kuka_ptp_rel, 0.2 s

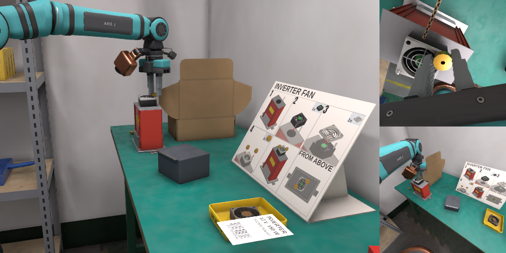R joints 3 5 89 0 86 168, 710 -34 207, 0 0 -100, 15 -99 0, 24. Camera -136 -1016 411, 70 67 -25, 69 -72 0

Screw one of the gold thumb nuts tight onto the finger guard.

PTP_REL {A1 0.03, A2 0.01, A3 -0.12, A4 0.01, A5 0.10, A6 -0.79}
GRIP(13.6)
